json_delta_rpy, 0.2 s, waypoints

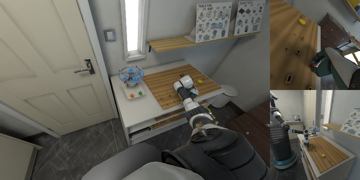R 342 -704 36, 0 0 -100, -36 -93 0, 6, tips 15 36 124, 24 57 125, 6 56 125, -10 40 61, -21 40 55. Base. Head -26 47. Camera 70 -41 705, 60 -30 -74, -44 -90 0

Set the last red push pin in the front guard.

{"arm": {"position": {"x": -0.5, "y": 0.2, "z": 18.3}, "rotation": {"roll": -0.1, "pitch": 0.0, "yaw": 0.5}, "grip": 0.00, "thumb": {"thumb_x": 0.9, "thumb_y": 8.2, "thumb_z": -2.3}, "index": {"index_x": -1.0, "index_y": -4.6, "index_z": -1.7}, "middle": {"middle_x": -0.3, "middle_y": -3.2, "middle_z": -1.3}, "ring": {"ring_x": 0.0, "ring_y": 0.9, "ring_z": -3.8}, "little": {"little_x": -0.2, "little_y": 0.4, "little_z": -1.9}}, "base": {"forward": -0.1, "left": -0.1, "turn_left": 0.0}}
